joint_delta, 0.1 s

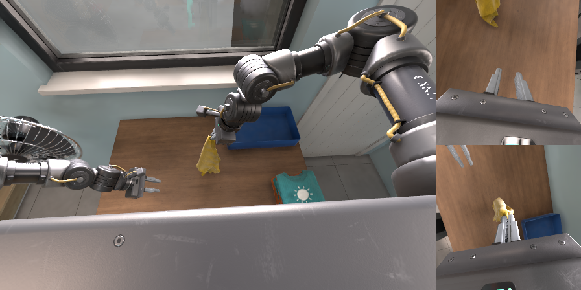R joints 89 15 -105 118 -59 -23 96, 441 -9 324, 19 34 -92, 98 0 20, 2. L joints 58 55 -123 105 -9 -4 31, 336 246 110, 7 -58 -81, -100 0 -8, 29. Torso joints 937. Base. Camera 115 -3 854, 48 -3 -88, -6 -100 0

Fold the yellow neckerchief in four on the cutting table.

R500500500500500500500503 B500500500
